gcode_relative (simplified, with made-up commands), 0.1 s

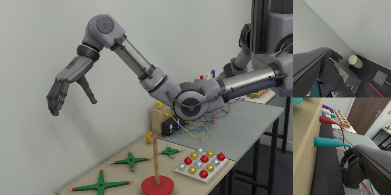R 117 -817 17, 10 -20 -97, -94 -34 -3, 0, tips 10 41 107, 21 54 111, 5 45 65, -12 42 58, -28 39 53. L 690 240 495, -6 9 -99, -86 -51 1, 96, tips 15 12 123, 26 -105 124, 5 -106 125, -16 -106 122, -40 -102 103. Base. Camera 464 1081 806, 2 -94 -34, -100 0 -6

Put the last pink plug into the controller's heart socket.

T1 G91 G1 X-8.8 Y4.2 Z-2.1 A0.0 B0.0 C0.0 S0.6
T1 M100 (thumb) 0.4 1.4 -1.4
T1 M100 (index) 0.1 -0.5 -1.5
T1 M100 (ring) -0.1 0.0 -0.9
T1 M100 (little) -0.2 -0.1 -0.9
M100 (base) 0.2 -0.2 0.1
